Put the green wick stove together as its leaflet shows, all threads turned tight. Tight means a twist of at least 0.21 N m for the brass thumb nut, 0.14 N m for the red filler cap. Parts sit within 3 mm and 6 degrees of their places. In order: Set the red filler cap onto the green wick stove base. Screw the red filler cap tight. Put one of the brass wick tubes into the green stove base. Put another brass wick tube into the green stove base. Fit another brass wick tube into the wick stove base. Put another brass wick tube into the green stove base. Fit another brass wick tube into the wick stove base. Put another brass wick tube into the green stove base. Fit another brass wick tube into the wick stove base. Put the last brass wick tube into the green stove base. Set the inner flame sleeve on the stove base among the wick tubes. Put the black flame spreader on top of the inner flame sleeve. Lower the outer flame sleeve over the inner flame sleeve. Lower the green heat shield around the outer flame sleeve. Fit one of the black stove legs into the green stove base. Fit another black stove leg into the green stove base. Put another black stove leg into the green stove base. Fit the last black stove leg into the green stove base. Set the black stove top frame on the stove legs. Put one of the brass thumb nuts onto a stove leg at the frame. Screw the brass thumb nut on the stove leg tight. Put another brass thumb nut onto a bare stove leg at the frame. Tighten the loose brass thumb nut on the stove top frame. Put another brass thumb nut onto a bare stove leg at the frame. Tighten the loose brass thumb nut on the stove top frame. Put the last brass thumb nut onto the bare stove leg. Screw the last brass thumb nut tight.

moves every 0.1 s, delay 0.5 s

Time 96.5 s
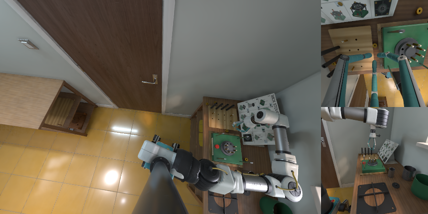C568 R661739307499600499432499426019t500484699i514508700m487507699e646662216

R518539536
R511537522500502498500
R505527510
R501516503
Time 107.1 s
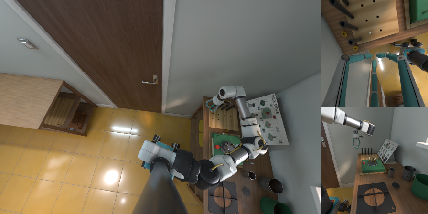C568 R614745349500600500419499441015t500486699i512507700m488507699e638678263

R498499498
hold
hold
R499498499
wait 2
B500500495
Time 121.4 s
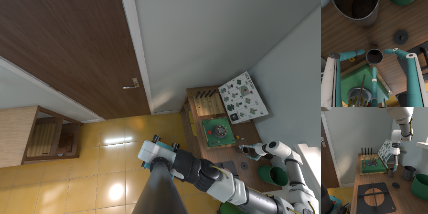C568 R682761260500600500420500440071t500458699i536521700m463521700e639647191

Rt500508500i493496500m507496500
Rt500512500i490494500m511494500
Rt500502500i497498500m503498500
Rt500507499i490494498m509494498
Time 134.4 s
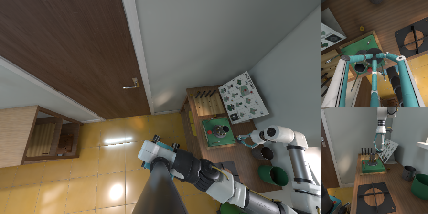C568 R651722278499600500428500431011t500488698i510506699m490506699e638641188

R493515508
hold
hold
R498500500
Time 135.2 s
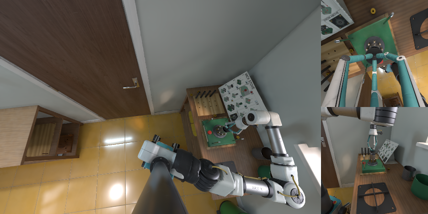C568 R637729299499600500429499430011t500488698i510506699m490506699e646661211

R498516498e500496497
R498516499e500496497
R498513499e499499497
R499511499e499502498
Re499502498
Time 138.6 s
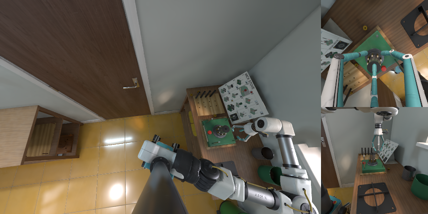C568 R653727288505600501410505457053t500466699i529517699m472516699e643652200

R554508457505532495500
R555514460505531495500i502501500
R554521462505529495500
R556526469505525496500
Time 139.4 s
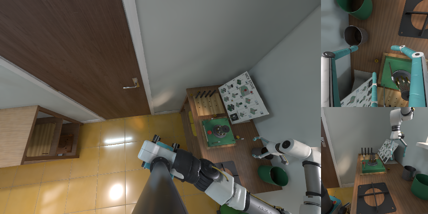C568 R688730260517599502406515532117t500435699i556533699m444532699e634635182

R535522500
R520516501501504498500
R509509500
R502503500
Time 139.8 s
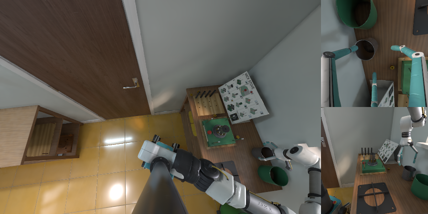C568 R710741253520598503416516553117t500435699i556533699m444532699e637641188

hold
hold
hold
hold
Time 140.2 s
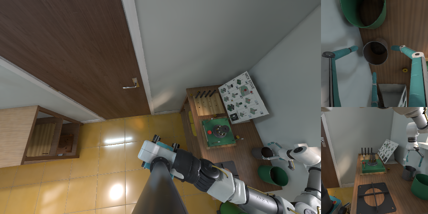C568 R720747253522598503419516557117t500435699i556533699m444532699e640647193

hold
R498497500
hold
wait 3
R499505500
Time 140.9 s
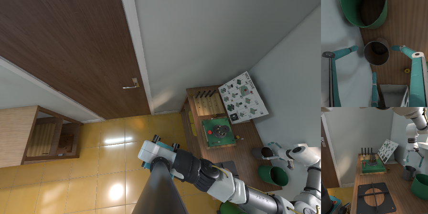C568 R720747253522597503420517557117t500435699i556533699m444532699e640647193

R500512501
R500519501
R500523501
R499524501
R498524500
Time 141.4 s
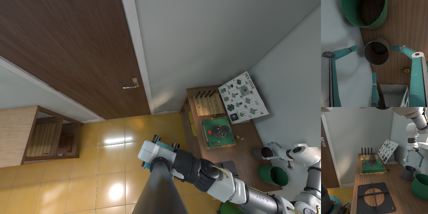C568 R720747253522597503420517557117t500435699i556533699m444532699e640647193

R498521500
R498518499
R498511499
hold
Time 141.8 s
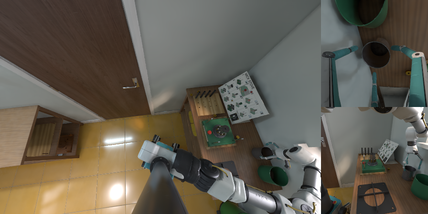C568 R721753254522597503420517557117t500435699i556533699m444532699e641649195

R498501500
Rt500503500i498498500m503499500
Rt500508500i493496500m507496500
Rt500512500i489494500m511494500
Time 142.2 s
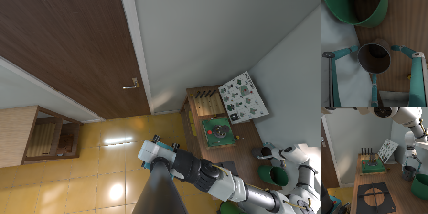C568 R720761254522597503420517557117t500435699i556533699m444532699e642653197

Rt500502500i497499500m503498500
Rt500508500i490494500m510494500
Rt500516499i480488499m519489499
R498496500t500521498i473485497m526485497
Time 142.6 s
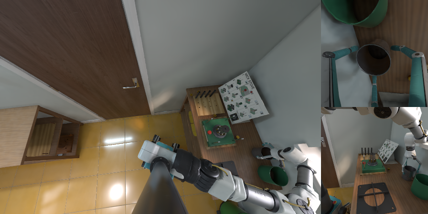C568 R721762254522597503420517557114t500437699i555532699m445532699e642653197

R496488500
R491478499i474484496m526485496
R475470497
R458465495e488472473
R448460495
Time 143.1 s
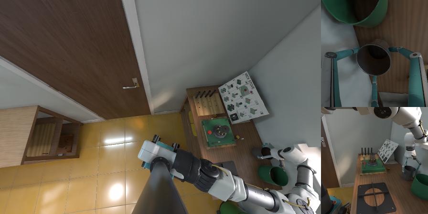C568 R720762254522597503420517557097t500445699i548528700m453527700e642653198

R448454497
R456445502
R465437508
R468434513
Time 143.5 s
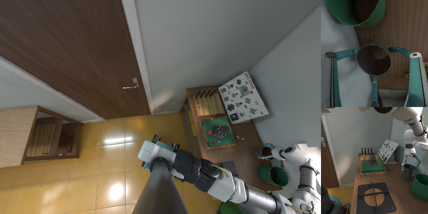C568 R715755253523597503420517557096t500446699i548528700m453527699e639647192

R467434518
R463438523
R459443528
R455449532500501501500
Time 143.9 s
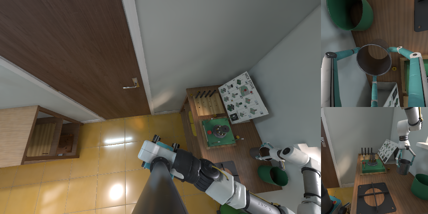C568 R702742253523597503420517557096t500446699i548528700m453527699e635638185

R452455536e507507509
R449462540i473485497m525486497e512515515
R447469543
R445475545
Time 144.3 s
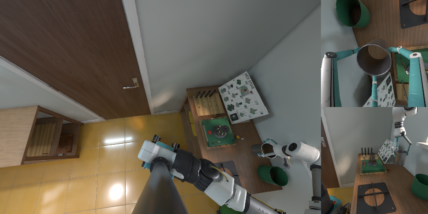C568 R690719260523597503420517557096t500446699i548528700m453527699e631631180

R443481546
R441486546500501500500
R440491545
R439496543
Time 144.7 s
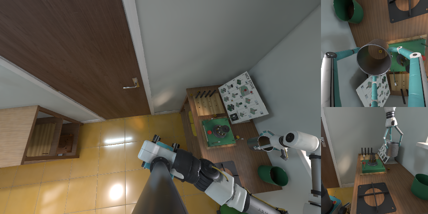C568 R674706272522597503420516558096t500446699i548528700m453528700e634634184

R440504541
R448520534
R459537525
R474552514
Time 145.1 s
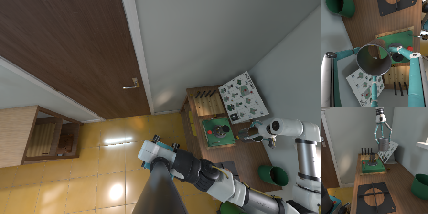C568 R656702286522597503421516559096t500446699i548528700m453528700e642647197

R486558506
R494551501
R497539500
R498522499
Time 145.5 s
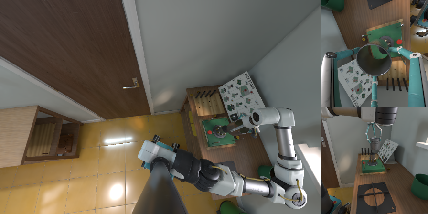C568 R640707297522597502421517559096t500446699i548528700m453528700e646661214

R498510499
hold
hold
Ri473485496m526487496
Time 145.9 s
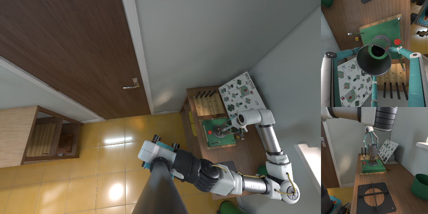C568 R637722299522597502421517559096t500446699i548528700m453528700e646665214

hold
R499503500
R499511500
R499521500
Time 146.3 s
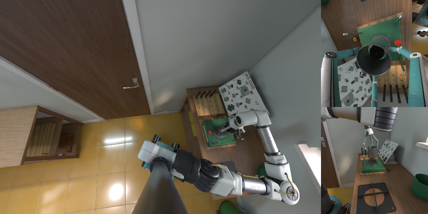C568 R637727299522597503421516559096t500446699i548528700m453528700e645665213

R498529499
R498529499
R498525499
R498519499
R498516500
R498515500
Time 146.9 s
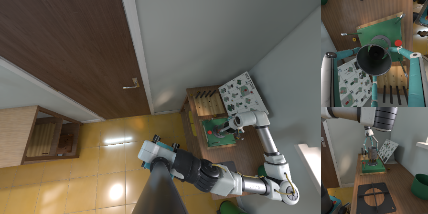C568 R637731299522598502421516559096t500446699i548528700m453528699e645666212

R499515500
R499513499
hold
hold
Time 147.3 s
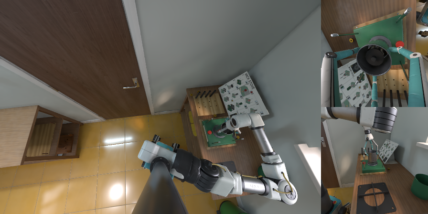C568 R637739299522598502421516559096t500446699i548528700m453528699e645667212

R498500500
hold
hold
hold
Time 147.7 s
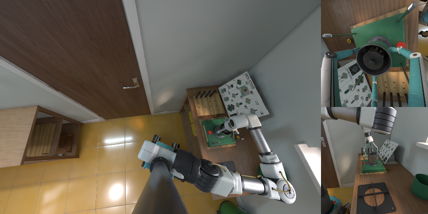C568 R637744299522597503421516559096t500446699i548528700m453528699e645669212

Rt500514499i479490498m519489498
Rt500505500i493496500m507496500
Rt500499500i501500500m500501500
Rt500499500i501500500m499501500
Rt500498500i501501500m499501500
Rt500498500i502501500m499501500
Rt500494500i505503500m496502500
Rt500494500m495502500
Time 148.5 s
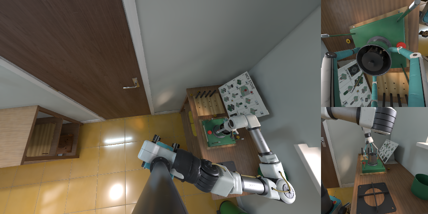C568 R637745299522598503421516559100t500444699i549529700m452529699e645669212

Rt500496500i502501500
Rt500499500
R499497500
R499488500e501491498
R499476499
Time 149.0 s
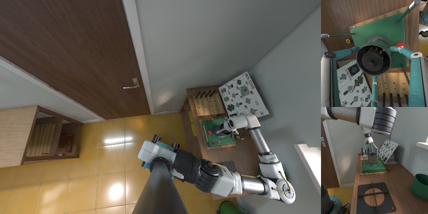C568 R637745299522598503421516559110t500438699i554532700m448531700e645669212

R500460495500501500500
R502450489t500498500i502501500m497501500
R509454472501502500500t500492500i507503500m493504500
R517466455501503500500t500487500i512506500m489507500
R524480441501504500500t500485500i513507500m487508500
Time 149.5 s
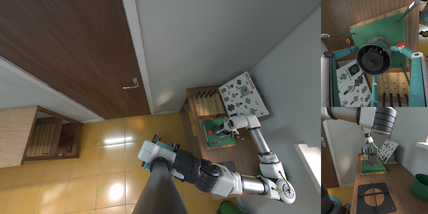C568 R637745299522598503421516559112t500437699i554532700m446531700e645669212

R528489435501504500500m491505500
R531494435501505500500e463419443
R534496436501505500500
R537498438501505500500
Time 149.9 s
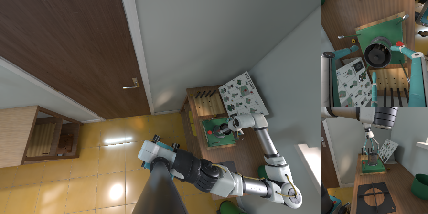C568 R639730294522597503422516560123t500431699i559534700m441534700e644656203

R540499439501505500500
R542500440501505500500
R545500442501505500500
R548501444501505500500
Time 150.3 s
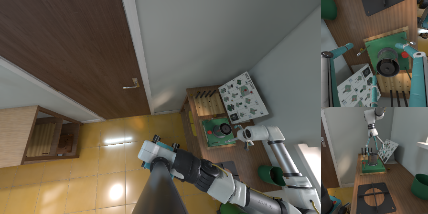C568 R647727277522597503424516563148t500419699i569540700m430540700e638636189

R550502446501505500500e484497482
R552502449501505500500e490505485
R554503452501504500500
R556504455501504500500
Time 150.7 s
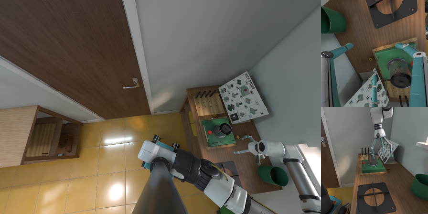C568 R662727256522597503428514568148t500419699i569540700m430540700e623617175

R558505457501504499500
R560507460501505499500
R561509462501505499500
R562511466501505499500e521532510
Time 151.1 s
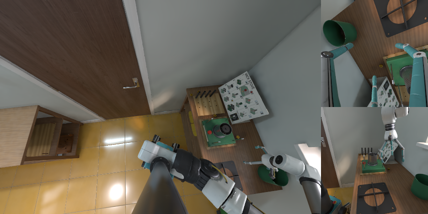C568 R678728239522598503432513572148t500419699i569540700m430540700e619617170

R562514469501504499500e525536515
R559519473501504499500e528540520
R554523477500504499500
R540525484500503499500
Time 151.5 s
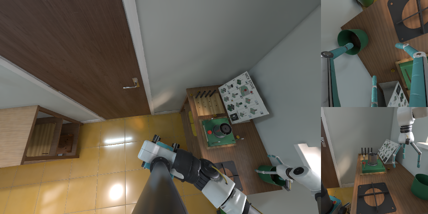C568 R695730227521598503435512575148t500419699i569540700m430540700e620620169

R524523490
R511515495
R503507498
hold
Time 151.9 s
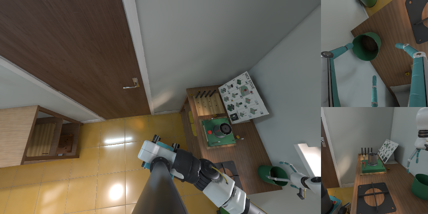C568 R717736216521598504439510578148t500419699i569540700m430540700e628632175

hold
hold
hold
R499506502
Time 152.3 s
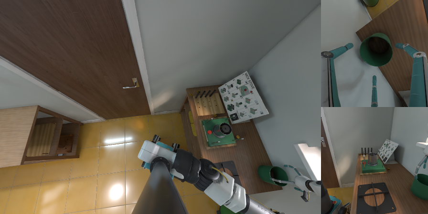C568 R725742213521598503440510580148t500419699i569540700m430540700e631637178

R500514503
R500521503
R500524502
R499526501
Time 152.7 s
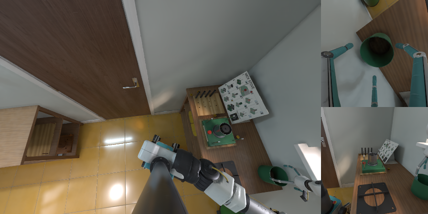C568 R726743213522597503440511580148t500419699i569540700m430540700e631637179

R498526501
R498524500
R498520500
R498512500
